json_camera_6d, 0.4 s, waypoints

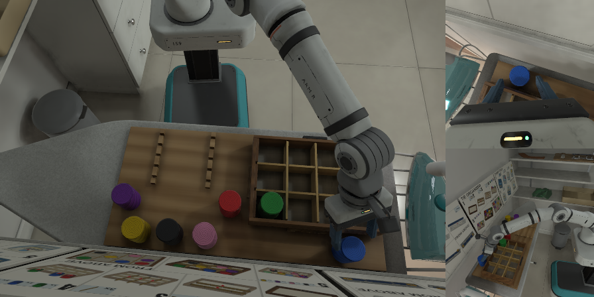R 269 182 632, 18 78 59, -95 29 -10, 69. Base. Camera 1649, -3 -39 -92
{"arm": {"position": [0.269, 0.182, 0.632], "rotation": [0.250, 0.547, -0.799, -0.951, 0.294, -0.096], "gripper": 0.069}, "base": [0.000, 0.000, 0.000]}

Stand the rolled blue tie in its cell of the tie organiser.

{"arm": {"position": [0.276, 0.209, 0.652], "rotation": [0.250, 0.546, -0.800, -0.951, 0.294, -0.096], "gripper": 0.069}, "base": [0.000, 0.000, 0.000]}
